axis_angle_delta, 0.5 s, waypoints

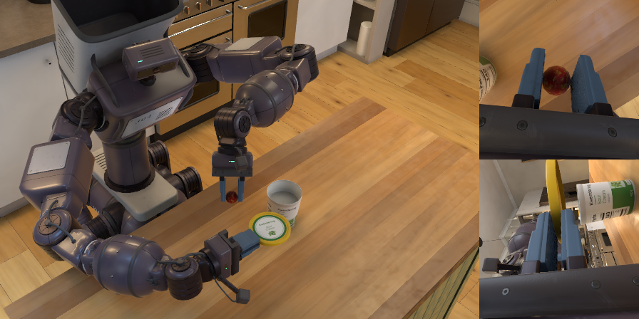R 861 -157 1081, 10 100 0, 0 0 -100, 9. L 735 -101 1088, 40 -36 -84, -66 -75 0, 29. Camera 1380 -682 1959, -55 52 -66, 67 74 2

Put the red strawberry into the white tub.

right position: 0.0 0.0 0.0; rotation: 0.32 -0.92 -0.23 0.2; gripper: 0.6
left position: 4.8 10.8 0.7; rotation: 0.67 0.74 -0.02 10.7; gripper: 2.8
